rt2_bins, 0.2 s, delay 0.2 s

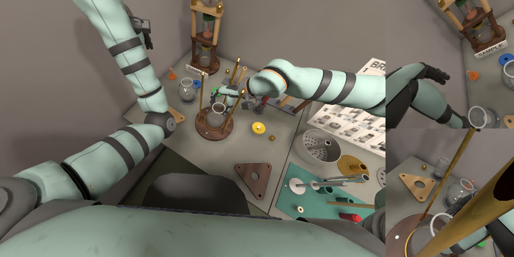R 431 -71 915, -19 18 -96, 70 71 0, 44, tips 12 10 105, 17 66 105, 3 66 105. L 541 188 1041, -4 0 -100, -100 0 4, 81, tips 13 10 103, 18 -89 104, 3 -89 105. Base. Head 4 55. Camera 142 4 1320, 43 4 -90, 7 -100 -1

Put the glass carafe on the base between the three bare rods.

0 128 128 128 128 128 128 164 128 128 128 128 128 128 128 128 128 128 128 128 128 128 128 0 128 128 128 128 128 128 128 128 128 128 128 128 128 128
